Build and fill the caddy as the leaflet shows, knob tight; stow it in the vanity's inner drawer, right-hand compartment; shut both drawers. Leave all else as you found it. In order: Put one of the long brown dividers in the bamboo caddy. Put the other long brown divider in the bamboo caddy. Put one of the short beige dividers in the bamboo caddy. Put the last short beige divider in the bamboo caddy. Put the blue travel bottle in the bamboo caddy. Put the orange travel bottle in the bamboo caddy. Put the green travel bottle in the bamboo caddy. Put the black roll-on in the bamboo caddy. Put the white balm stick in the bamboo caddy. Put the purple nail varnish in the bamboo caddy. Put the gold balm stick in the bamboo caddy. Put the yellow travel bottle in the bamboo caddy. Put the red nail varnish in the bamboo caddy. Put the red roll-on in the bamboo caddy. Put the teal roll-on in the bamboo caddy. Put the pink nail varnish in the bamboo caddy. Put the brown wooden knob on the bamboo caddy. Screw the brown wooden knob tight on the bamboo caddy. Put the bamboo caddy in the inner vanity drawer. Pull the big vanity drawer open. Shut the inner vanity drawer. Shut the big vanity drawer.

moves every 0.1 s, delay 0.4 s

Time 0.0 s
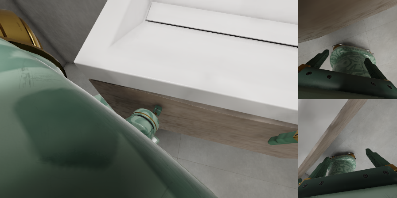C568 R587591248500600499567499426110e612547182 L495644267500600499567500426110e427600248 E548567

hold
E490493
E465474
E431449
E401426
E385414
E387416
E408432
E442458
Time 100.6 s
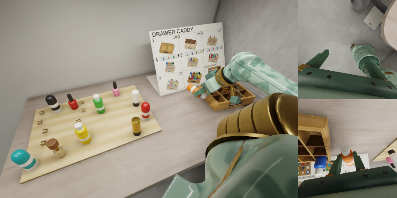C543 R554595370466583544421500439034e614565288 L401575207500600500575500567110e403525135 E448542

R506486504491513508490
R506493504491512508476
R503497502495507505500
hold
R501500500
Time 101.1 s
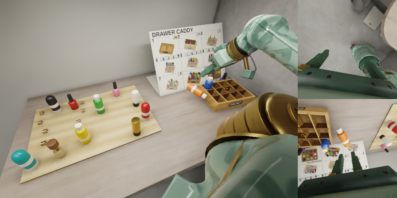C542 R556573371465584541415491447024e615554294 L401575207500600500575500567110e403525135 E448542

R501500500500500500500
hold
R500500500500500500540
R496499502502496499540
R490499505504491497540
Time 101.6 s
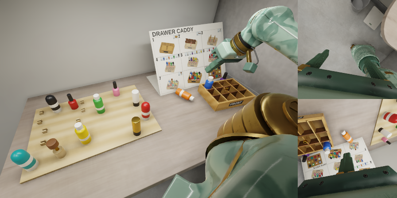C543 R557571372463585539411480459000e615551295 L401574207500600500575500567110e404525135 E448542

R486500508506488496531
R484500509507486496500
R483501509507485496500
R483505508507486496500
R485513507507488496500e495511509
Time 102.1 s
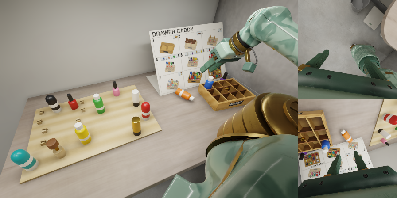C543 R555571373462584539414483453040e615551296 L401574207500600500575500567110e404525135 E448542

R488523505505490497500e496515504 Le499502500
R494529503503494499500e497516498
R499532501 Le501497499
R500528499
R500521499
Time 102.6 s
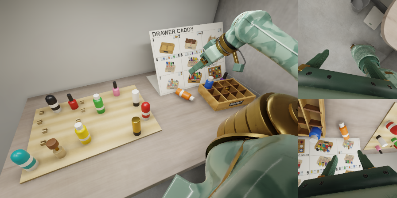C543 R547574377459582539428497431061e612554303 L401574207500600500575500567110e404525134 E448542

R501512499
R501504500
hold
hold
R500508499
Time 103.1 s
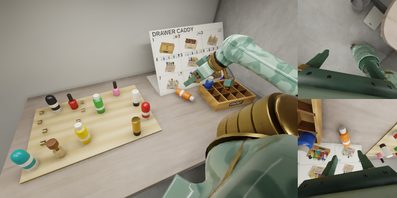C543 R545589378458582539432500427061e611560301 L401574207500600500575500567110e404525134 E448542

R500517499
R500526500e498512495
R500531500e497514495
R500529499e497513495
R501523499e497511496
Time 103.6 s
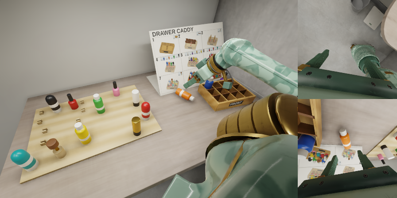C543 R545592378458582539432500427061e611561301 L401574207500600500575500567110e404525135 E448542

R501518499e498507497
R500514500e498506498
R500508500
hold
hold
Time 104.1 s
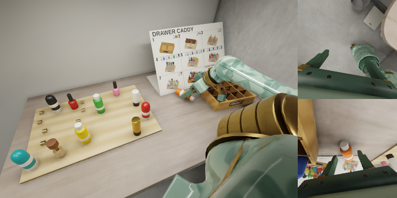C543 R545606378458582539432500427061e610567298 L401574207500600500575500567110e404525134 E448542

R501499499500501500460
R501499500500501500460
R500500500500500500460
R500500500500500500490
R500498499500500500490
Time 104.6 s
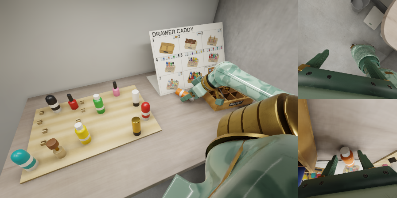C543 R545610378458582539432500427061e609569298 L401575207500600500575500567110e404525135 E448542

R500492500500500500490
R500485500
R500482500
R500483500e500497503
R500490500e500498502
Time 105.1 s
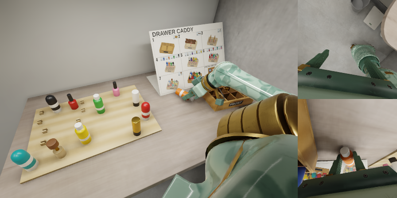C543 R545610378458582540431500427033e610569297 L401575207500600500575500567110e404525135 E448542

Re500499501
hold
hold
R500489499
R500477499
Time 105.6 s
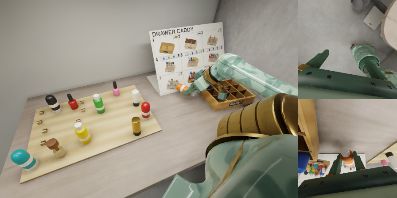C543 R545603378458582539431500427033e610566299 L401575207500600500575500567110e404525135 E448542

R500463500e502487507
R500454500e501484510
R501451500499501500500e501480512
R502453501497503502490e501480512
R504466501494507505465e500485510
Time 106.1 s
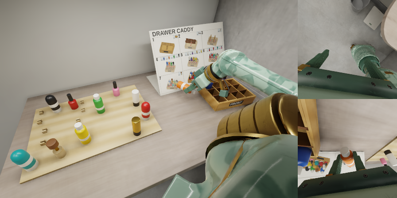C543 R545598378458582540431500428033e611563299 L401574207500600500575500567110e404525134 E448542

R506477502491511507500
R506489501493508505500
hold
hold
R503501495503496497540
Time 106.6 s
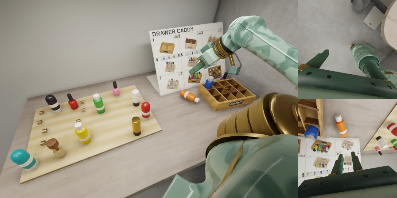C543 R546575378457582538427494431020e612555304 L401574207500600500575500567110e404525135 E448542

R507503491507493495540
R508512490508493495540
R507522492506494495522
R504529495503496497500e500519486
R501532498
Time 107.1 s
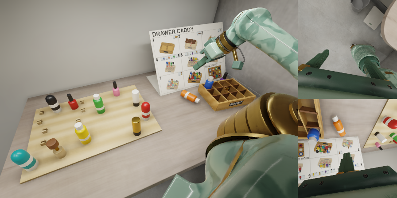C543 R548572378457583536424489435009e612553304 L401575207500600500575500567110e404525134 E448542

R500528500
R500520500
R500510499
R501503499
hold
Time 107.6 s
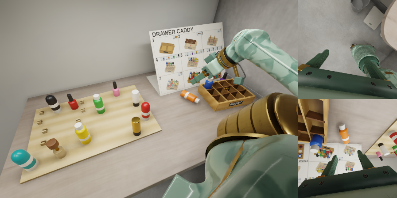C543 R550585375459582540430500428061e613561296 L401575207500600500575500567110e403525135 E448542

hold
R500508500
R500517500e497511497
R501526500e496516494
R501531500e496515493
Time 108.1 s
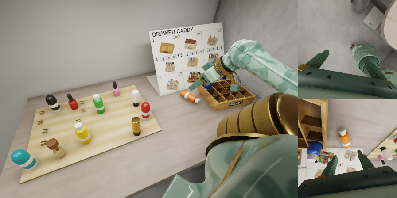C543 R550590375459582540430500428061e612563295 L401575207500600500575500567110e403525135 E448542

R500529500e497514492
R500523500e497512494
R500518500e498506497
R500514499e501501496
R501508499e501499498
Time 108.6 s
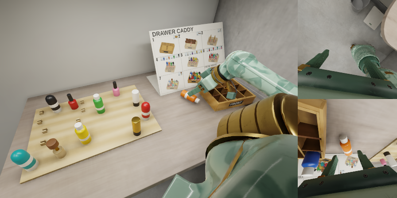C543 R550601375459582540430500428061e611569293 L401575207500600500575500567110e404525134 E448542

hold
hold
R500499500500501500460
R500499500500500500460
R500500500500500500460
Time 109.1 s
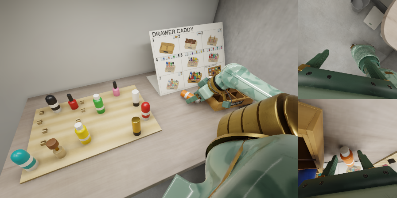C543 R550610375459582540430500428061e610572291 L401575207500600500575500567110e404525135 E448542

R501500500500500500490
R501498500500500500490
R501490500500500500490
R500480500
R500474499498502501500e503490505
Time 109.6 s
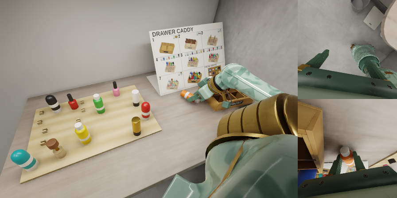C543 R550610375459582540430500429033e610571291 L401575207500600500575500567110e404525135 E448542

R500471499496505503500
R501471500494509506500
R501474501491512507500
R502478501490513508500
R502481501490513508500e502489505
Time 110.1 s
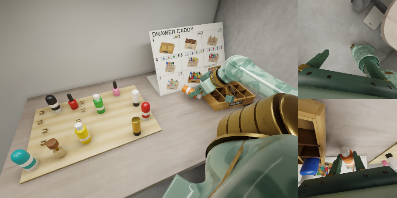C543 R551601375459582540428498430033e612568292 L401575207500600500575500567110e404525135 E448542

R502482500490513508500
R502483500490513508500
R502485500490513508500
R502485501490513509500
R503486501490513509500
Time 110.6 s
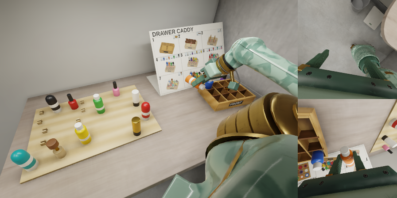C543 R551589375456583535416476451033e613559296 L401575207500600500575500567110e404525135 E448542

R504487501490513508500
R504488501490513508500e500492503
R504488502490513508500e500495502
R505490502490512508500
R505492502490512508500
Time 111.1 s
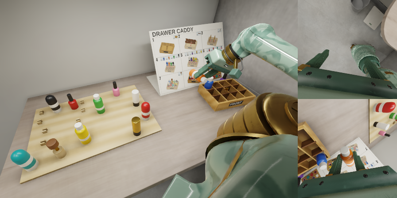C543 R553581375451582530413456479033e614553297 L401575207500600500575500567110e404525135 E448542

R506492502490513508500
R507493503490514508500
R507494503490513508500
R507495503490513508500
R507496503490513508500
